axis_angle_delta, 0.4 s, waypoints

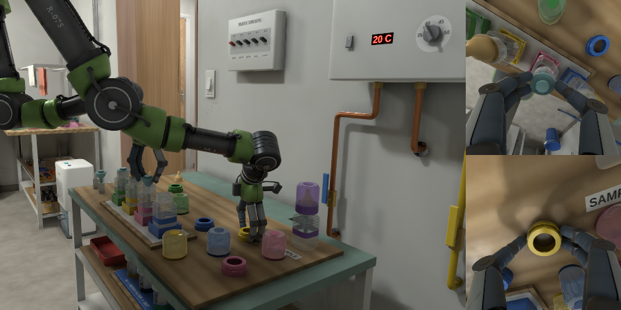R 578 -326 30, 0 -1 -100, -25 -97 1, 52, tips 0 -35 145, 12 34 147, -12 34 146. L 399 -101 154, 2 2 -100, 41 -91 -1, 33, tips 0 26 145, 12 -25 146, -12 -25 146. Base. Camera 11 -1039 400, 57 80 -18, 81 -58 2

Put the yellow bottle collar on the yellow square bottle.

right position: 0.0 0.0 0.0; gripper: 3.4; thumb: 0.0 0.5 0.0; index: 0.0 -0.4 0.0; middle: 0.0 -0.4 0.0
left position: 0.0 0.0 -1.4; rotation: -0.75 -0.66 0.00 0.2; gripper: 1.9; thumb: 0.0 -0.3 -0.1; index: 0.0 0.3 -0.1; middle: 0.0 0.2 0.0
base: 0.0 0.0 0.0
